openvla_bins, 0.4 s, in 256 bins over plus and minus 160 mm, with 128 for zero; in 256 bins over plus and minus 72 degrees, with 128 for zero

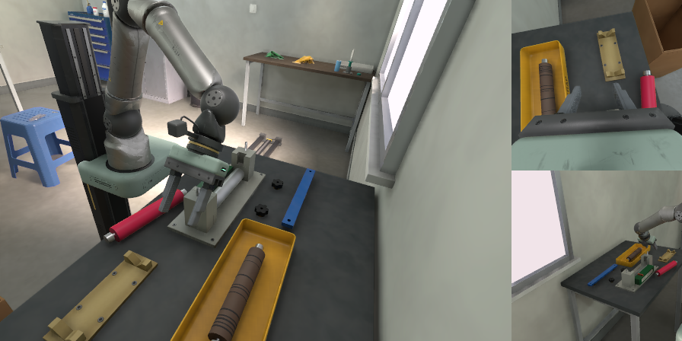R -147 81 499, -35 94 -5, -89 -31 34, 60. Camera 1270, 10 -84 -53

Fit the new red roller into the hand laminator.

65 100 160 129 136 131 160
